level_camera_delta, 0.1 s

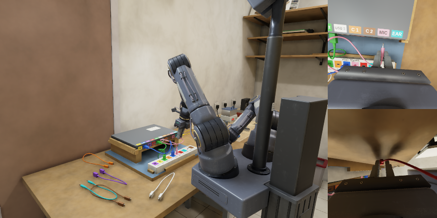R 241 524 1062, -70 59 -41, 51 0 -86, 16. L 106 429 1218, -19 97 18, 68 0 73, 9. Base. Camera 543, 0 21 98, 100 -2 0

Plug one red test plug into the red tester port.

R500501500500500499484 L500500500500500500491 B500500500
